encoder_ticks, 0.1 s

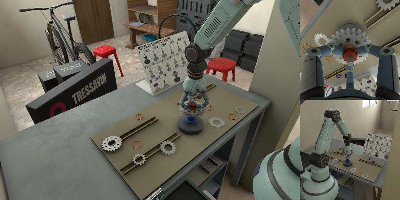R joints 0 25 117 0 33 -22, 432 3 953, 0 0 -100, 93 38 0, 36, tips 0 -27 133, 23 13 133, -22 13 132. Torso joints 319. Base. Camera -4 570 1490, 65 -50 -58, -63 -77 -4
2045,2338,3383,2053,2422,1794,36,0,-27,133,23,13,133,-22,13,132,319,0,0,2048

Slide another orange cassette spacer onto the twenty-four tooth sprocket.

2045,2345,3384,2053,2413,1794,22,0,-19,129,10,8,126,-11,7,126,319,0,0,2048
